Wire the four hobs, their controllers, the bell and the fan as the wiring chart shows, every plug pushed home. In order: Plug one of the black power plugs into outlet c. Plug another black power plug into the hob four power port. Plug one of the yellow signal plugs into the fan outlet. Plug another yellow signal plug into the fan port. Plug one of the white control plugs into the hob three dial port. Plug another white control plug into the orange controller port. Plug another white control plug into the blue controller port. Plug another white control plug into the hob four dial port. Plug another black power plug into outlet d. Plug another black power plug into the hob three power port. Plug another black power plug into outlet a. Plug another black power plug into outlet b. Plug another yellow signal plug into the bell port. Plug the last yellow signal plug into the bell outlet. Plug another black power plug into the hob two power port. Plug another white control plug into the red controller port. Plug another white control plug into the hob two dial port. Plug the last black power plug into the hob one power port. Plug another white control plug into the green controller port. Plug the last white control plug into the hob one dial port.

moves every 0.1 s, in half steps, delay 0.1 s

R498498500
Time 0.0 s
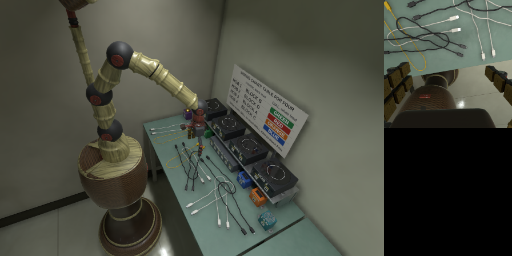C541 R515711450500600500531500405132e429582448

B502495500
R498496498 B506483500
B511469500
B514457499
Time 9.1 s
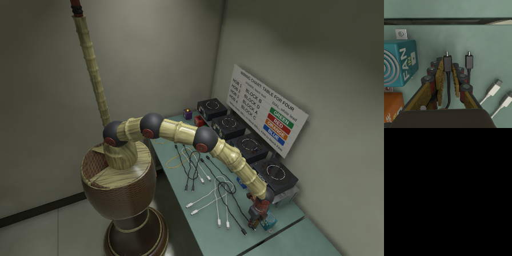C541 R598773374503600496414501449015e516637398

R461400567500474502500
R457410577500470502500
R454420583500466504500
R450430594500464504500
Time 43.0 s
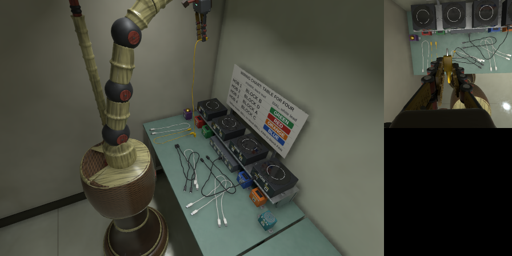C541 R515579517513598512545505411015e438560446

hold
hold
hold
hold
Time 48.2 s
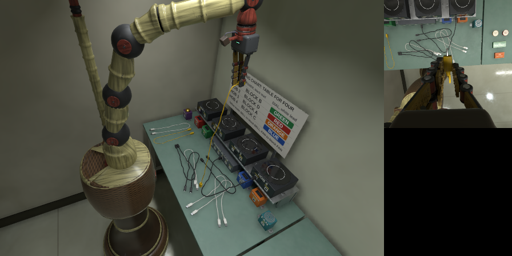C541 R552592421511599501544496410015e448561423

R542512387
R542512389496500496500
R542512389494500496500
R542514389494502494500
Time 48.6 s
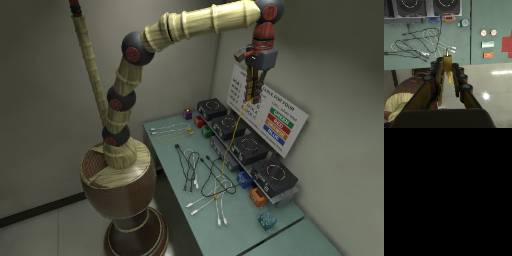C541 R560594400512599499544494410015e456564417

R540514389494502494500
R541512395
R541512431496500496500
R544512467496500496500
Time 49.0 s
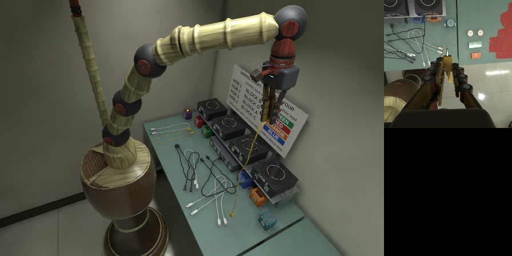C541 R570598376514599497543491410015e467570408

R543510489
R541514491
R539536485500500500500
R537560479502500504500
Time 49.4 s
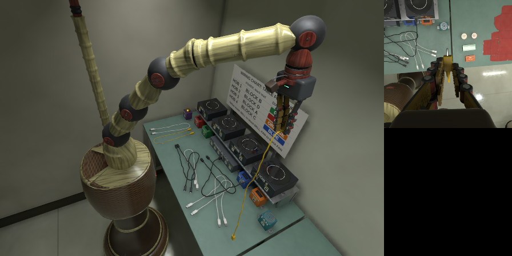C541 R580601371516599495543488411015e478578404

R535576478503500508500
R533582486503500508500
R534586524503500508500
R533586564503500508500
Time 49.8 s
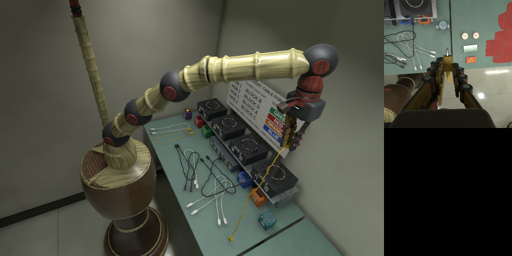C541 R589619366510599497544493410015e489587400

R528586584503500508500
R526588582502500506500
R523590575502500506500
R521590569502500504500
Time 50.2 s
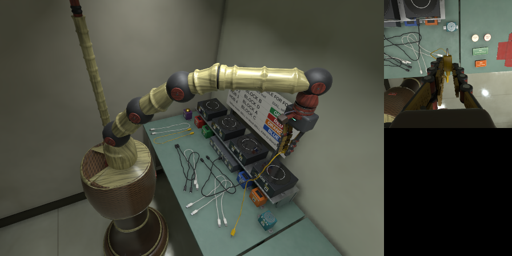C541 R597639383504600498544497410015e493590407

R519590569502500504500
R513588573502500502500e520514529
R503590578e512504531
R489588577e502498532
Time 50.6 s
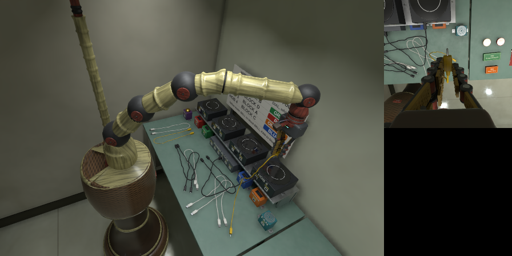C541 R601659398501600500544499410015e495590414

R471588570502500500500
R454586563
R441588552502500498500
R435588545
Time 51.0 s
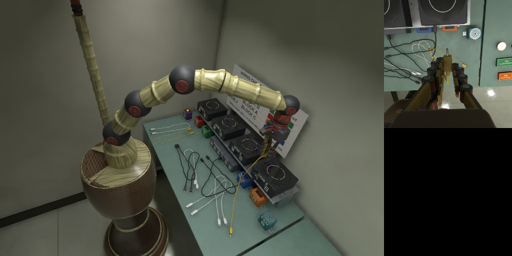C541 R595679412501600500544500410015e489586419

R429588539502500498500
R426588535
R426590531502500500500
R428590531502498500500
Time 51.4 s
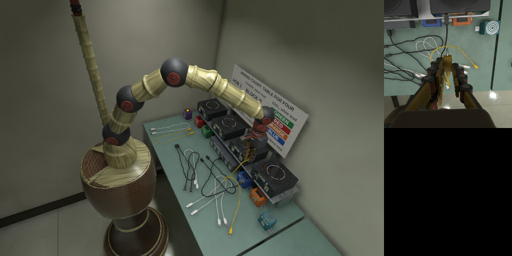C541 R580699420502600501544500410015e483583422

R428590533502498498500
R426588535
R427588539502500498500
R431588543
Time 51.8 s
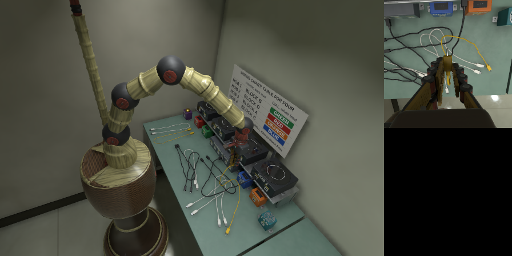C541 R567717426503600502544500410015e481583424

R435588549
R444588554502500498500
R458588561
R473590568
